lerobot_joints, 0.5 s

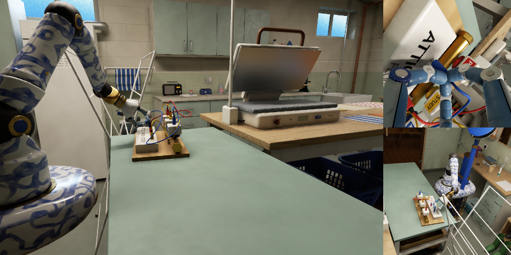R joints -52 32 16 106 -88 48 122, 449 438 92, 78 12 -62, 61 12 78, 1, tips 0 -9 129, 9 2 133, -8 2 133. Torso joints 495. Base. Camera 302 -601 298, 32 92 -23, 94 -33 -1
{"j1.pos": -51.8, "j2.pos": 32.4, "j3.pos": 16.1, "j4.pos": 106.4, "j5.pos": -88.0, "j6.pos": 47.7, "j7.pos": 121.7, "grip.pos": 1, "thumb_x.pos": 0.0, "thumb_y.pos": -8.6, "thumb_z.pos": 129.4, "index_x.pos": 8.6, "index_y.pos": 2.5, "index_z.pos": 132.5, "middle_x.pos": -8.4, "middle_y.pos": 1.9, "middle_z.pos": 132.7, "t1.pos": 494.9, "forward.pos": 0.0, "left.pos": 0.0, "turn_left.pos": 0.0}

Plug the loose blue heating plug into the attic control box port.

{"j1.pos": -52.1, "j2.pos": 33.9, "j3.pos": 15.7, "j4.pos": 106.5, "j5.pos": -89.6, "j6.pos": 47.6, "j7.pos": 123.7, "grip.pos": 0, "thumb_x.pos": 0.0, "thumb_y.pos": -5.6, "thumb_z.pos": 127.6, "index_x.pos": -3.3, "index_y.pos": -2.0, "index_z.pos": 123.5, "middle_x.pos": 4.1, "middle_y.pos": -2.2, "middle_z.pos": 123.4, "t1.pos": 494.7, "forward.pos": 0.0, "left.pos": 0.0, "turn_left.pos": 0.0}
